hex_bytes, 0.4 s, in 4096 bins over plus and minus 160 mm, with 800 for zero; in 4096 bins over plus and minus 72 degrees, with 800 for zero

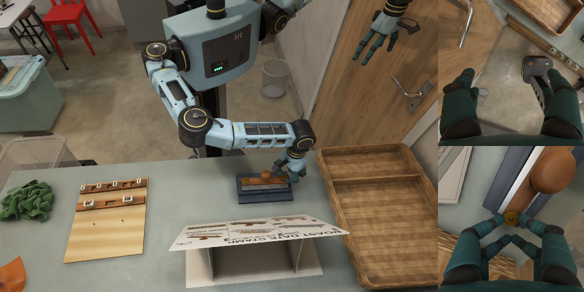R 213 785 462, 1 100 0, -58 0 82, 20, tips 18 -18 131, 19 18 131, -19 7 127, -19 -7 127. L 507 516 778, 0 100 0, -84 0 -55, 112, tips 19 66 131, 19 -66 131, -19 -66 131, -19 66 131. Base. Camera 863, -4 80 60, 100 5 0

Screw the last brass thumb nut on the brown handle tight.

84D74B802803804D45F447FE7EC80080081980C80080C8058007F4805800800800800800800000800800800800800800800800800800800800800800800
